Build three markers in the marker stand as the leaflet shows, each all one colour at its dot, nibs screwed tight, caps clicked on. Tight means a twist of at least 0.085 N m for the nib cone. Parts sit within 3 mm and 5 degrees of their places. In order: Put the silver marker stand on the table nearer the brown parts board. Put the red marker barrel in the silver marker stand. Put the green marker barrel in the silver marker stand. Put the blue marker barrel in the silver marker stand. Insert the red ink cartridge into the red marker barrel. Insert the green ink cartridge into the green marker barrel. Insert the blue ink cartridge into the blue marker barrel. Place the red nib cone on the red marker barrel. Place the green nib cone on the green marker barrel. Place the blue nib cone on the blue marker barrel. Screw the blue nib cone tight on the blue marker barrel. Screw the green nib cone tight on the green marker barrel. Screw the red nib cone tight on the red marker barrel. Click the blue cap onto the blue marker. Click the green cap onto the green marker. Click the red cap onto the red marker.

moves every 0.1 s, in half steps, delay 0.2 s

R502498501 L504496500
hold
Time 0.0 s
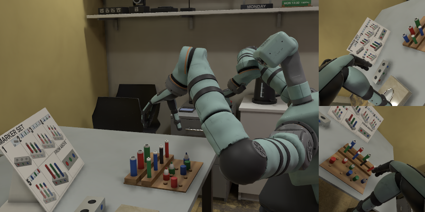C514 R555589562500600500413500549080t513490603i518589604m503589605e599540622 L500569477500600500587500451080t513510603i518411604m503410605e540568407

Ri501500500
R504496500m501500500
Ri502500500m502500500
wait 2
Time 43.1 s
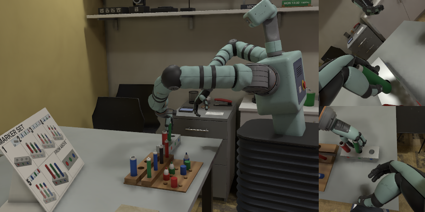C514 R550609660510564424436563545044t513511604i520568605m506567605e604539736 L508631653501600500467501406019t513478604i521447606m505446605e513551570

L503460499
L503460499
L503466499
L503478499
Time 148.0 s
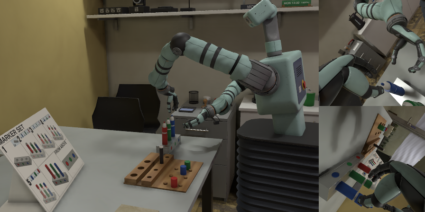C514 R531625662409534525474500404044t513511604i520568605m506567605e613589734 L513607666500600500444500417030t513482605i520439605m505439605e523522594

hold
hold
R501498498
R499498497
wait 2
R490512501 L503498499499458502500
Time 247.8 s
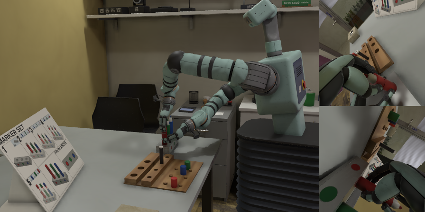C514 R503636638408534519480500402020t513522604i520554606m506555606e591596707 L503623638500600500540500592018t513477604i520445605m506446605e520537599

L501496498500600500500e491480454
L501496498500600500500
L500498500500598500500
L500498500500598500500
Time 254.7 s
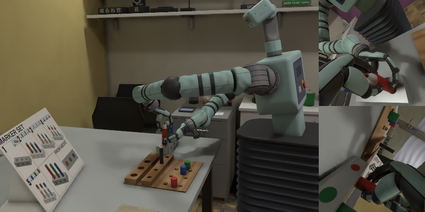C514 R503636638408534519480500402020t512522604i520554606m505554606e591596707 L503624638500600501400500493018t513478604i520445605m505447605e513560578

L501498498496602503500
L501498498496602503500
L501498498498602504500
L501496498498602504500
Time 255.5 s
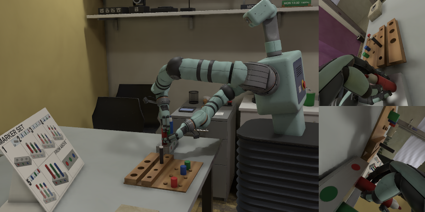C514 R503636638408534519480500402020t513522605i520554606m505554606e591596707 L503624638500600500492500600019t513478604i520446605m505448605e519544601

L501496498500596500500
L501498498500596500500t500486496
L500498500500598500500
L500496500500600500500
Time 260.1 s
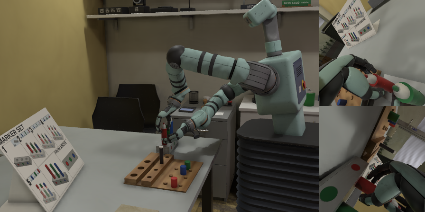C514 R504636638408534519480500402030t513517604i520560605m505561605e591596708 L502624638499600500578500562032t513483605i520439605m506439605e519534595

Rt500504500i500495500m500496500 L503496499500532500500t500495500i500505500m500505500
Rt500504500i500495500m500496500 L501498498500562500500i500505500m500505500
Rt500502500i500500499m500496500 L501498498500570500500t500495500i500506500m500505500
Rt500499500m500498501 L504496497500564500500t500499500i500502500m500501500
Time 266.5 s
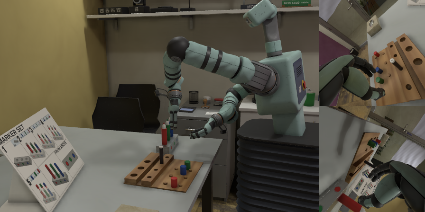C514 R535628631408534519480500402044t513511604i520567605m506568605e601602715 L513610602499600501493499600038t513486605i520436605m506436605e518525566

L527544412498472499500
L525558425498474499500
L520566438498476499500
L512560461500482500500
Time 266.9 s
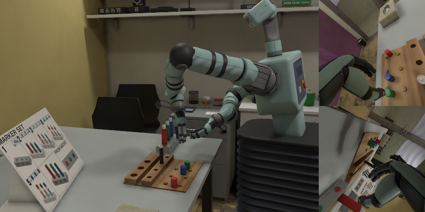C514 R535628631408534519480500402044t513511604i520567605m506568605e601602715 L519620579499600500469500595038t513486605i520436605m506436605e521533545

L507546483500488500500
L505524496
hold
hold
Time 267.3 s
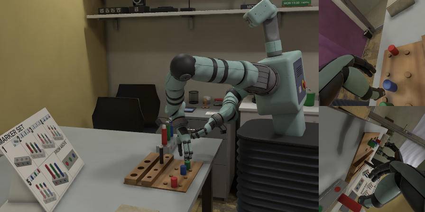C514 R535628631408534519480500402044t513511604i520567605m506568605e601602715 L521633572500600499458501591038t513486605i520436605m506436605e520539543

hold
L502516501
L499536502
L497538501
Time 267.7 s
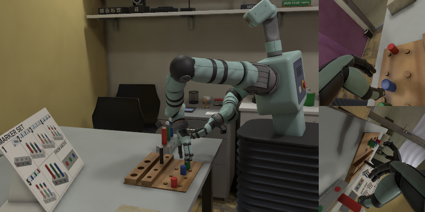C514 R535628631408534519480500402044t513511604i520567605m506568605e601602715 L521634572500600500458500591038t513486605i520436605m506436605e520540544

L500532500
L502518501
hold
hold
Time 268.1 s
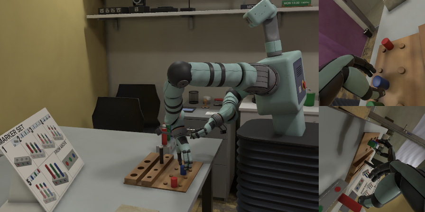C514 R535628631408534519480500402044t513511604i520567605m506568605e601602715 L521642572500600499458501591038t513486605i520436605m506436605e518545547

hold
Lt500497500i500502500m500503500
Lt500495500i500504500m500505500
Lt500495500m500506500
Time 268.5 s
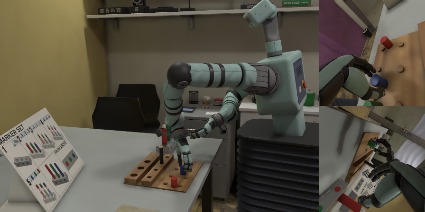C514 R535628631408534519480500402044t513511604i520567605m506568605e601602715 L521643572500600500458500591037t513486605i520436605m506436605e518545547

Lt500495500i501504500m500506500
Lt500495500i501504500m500506500
Lt500495500i500504500m500506500
Lt500495500i500504501m500506500
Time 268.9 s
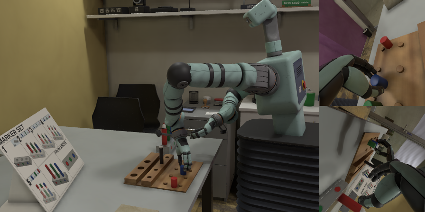C514 R535628631408534519480500402044t513511604i520567605m506568605e601602715 L521643572500600500458500591025t513480605i520441605m506443606e518545547

Lt500495500i500504501m500506500
Lt500500499i500505500m500500499
Li500505499
Lt500493498i499503499m500504498
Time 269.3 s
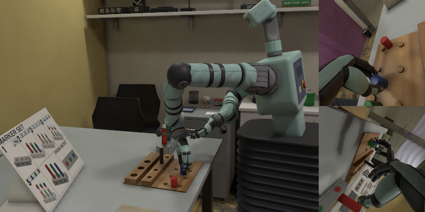C514 R535628631408534519480500402044t513511604i520567605m506568605e601602715 L521643572500600500458500591020t513478605i520445606m506447606e518545547

Lt500489498i499503499m500506499
Lt500492499i499501499m500504499
Lt501492499i500503499
L503496499m499504499
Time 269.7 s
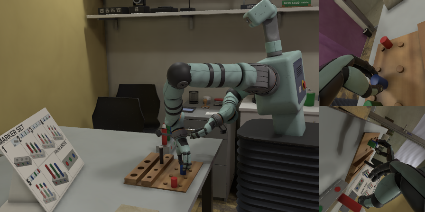C514 R535628631408534519480500402044t513511604i520567605m506568605e601602715 L521643572500600500458500591019t513478605i520445606m506447606e518545547

L503490499
L502472501
L504452502500498500500
L503430511500492500500
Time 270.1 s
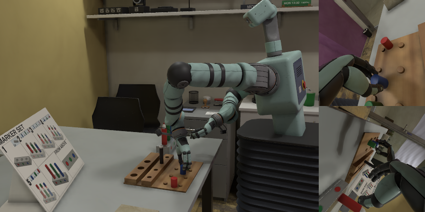C514 R535628631408534519480500402044t513511604i520567605m506568605e601602715 L520640572500600500458500591018t513477605i521445606m505447606e518544546

L501412523500486500500t500492498m500505498
L497410544500480500500i499504499
L494416565498476499500t500491498
L493428583498474499500
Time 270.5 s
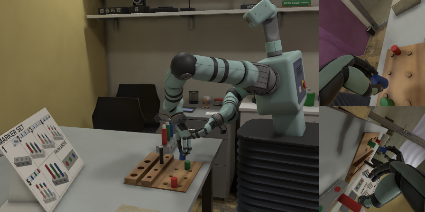C514 R535628631408534519480500402044t513511604i520567605m506568605e601602715 L520623577499600500449499586018t513477605i521445605m505447606e521535543

L493438592500472500500m500505498
L492450598500472500500e483488568
L491458600501472498500
L491464604503472499500
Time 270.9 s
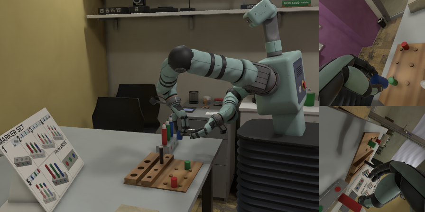C514 R535628631408534519480500402044t513511604i520567605m506568605e601602715 L518609597499600499432500574018t513477605i520445605m505448606e518531555

L492470607502472501500
L492476607502472501500
L492480607502472501500
L491484609502472501500
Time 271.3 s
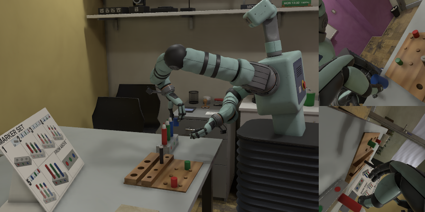C514 R535628631408534519480500402044t513511604i520567605m506568605e601602715 L515603620500600499418500557018t513477605i520445605m505448606e516532572

L491488609502470501500
L491494609502470501500
L492498607502470501500
L492504607502468501500
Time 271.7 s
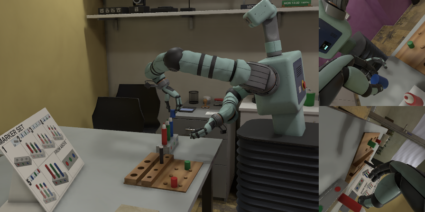C514 R535628631408534519480500402044t513511604i520567605m506568605e601602715 L513601644501600499407501538018t513477605i520445605m505448606e517538591

L491510600501466503500
L494516574503470504500
L498518545504476502500
L499510518502486501500
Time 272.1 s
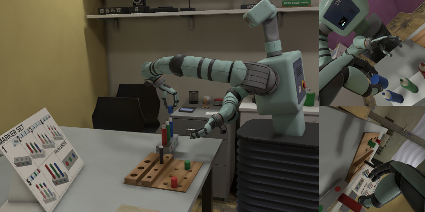C514 R535628632408534519480500402044t513511604i520567605m506568605e601602715 L511603665500600499401501515018t513477605i520445605m505448606e523546610

L501502503
Lt499494498i499503499
hold
L504498497502500501500
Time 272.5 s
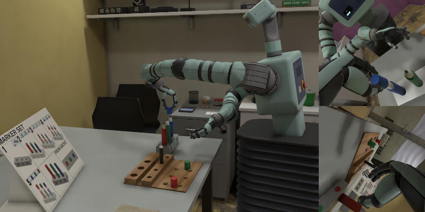C514 R535628631408534519480500402044t513511604i520567605m506568605e601602715 L510605668500600499400500509018t513477605i520445605m505448606e525549613

Lt500493499
L506500497502500501500
L506504497505500498500
L506506497508500498500
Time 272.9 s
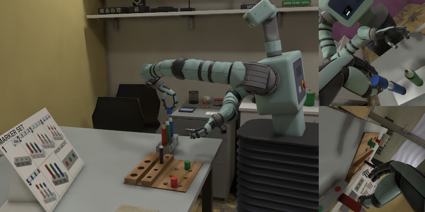C514 R535628631408534519480500402044t513511604i520567605m506568605e601602715 L510605668500600500400500509018t512478605i520446605m505448606e524548612

L505504498
L504508497
L504520497
L504526497
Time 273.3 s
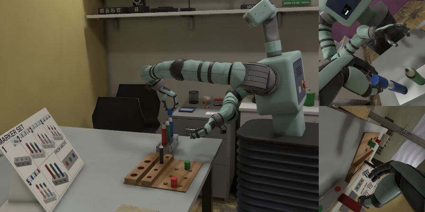C514 R535628631408534519480500402044t513511604i520567605m506568605e601602715 L511607668501600504400501509018t512478605i520446605m505448606e523550610

L504526497
L504522497
L504516497
L504512497
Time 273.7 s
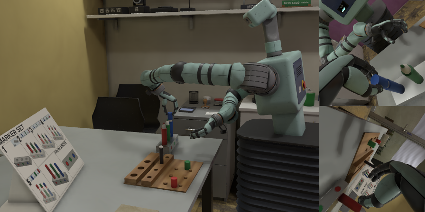C514 R535628631408534519480500402044t513511604i520567605m506568605e601602715 L511613668501600504400501509018t512478605i520446605m505448606e523553611

L504508497
L504508497t500492498
Lt501491498
L501502498i500503500m500505498
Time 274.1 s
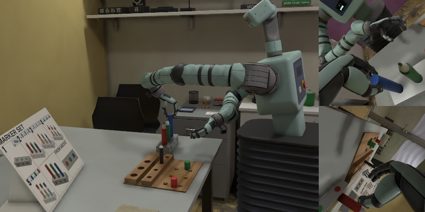C514 R536628631408534519480500402044t513511604i520567605m506568605e601602715 L511615668501600504400501509018t512478605i520446605m505448605e523555611

L501492498
L504486497
L504482497
L504482497
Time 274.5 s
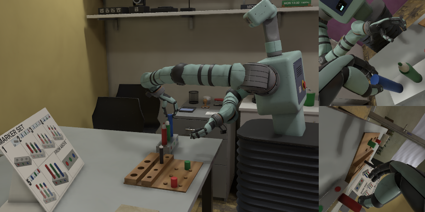C514 R535628631408534519480500402044t513511604i520567605m506568605e601602715 L511614668501600504400501509018t513478605i520446606m505448605e523554611

hold
Lt500493498m500504498
hold
Lm500504499
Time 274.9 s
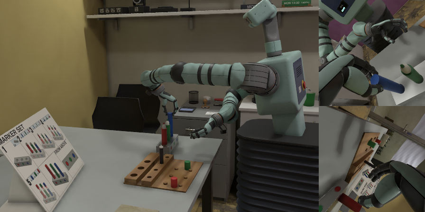C514 R535628631408534519480500402044t513511604i520567605m506568605e601602715 L511613668501600504400501509018t513478605i520446606m505448605e523553610

hold
hold
L506496494
hold
hold
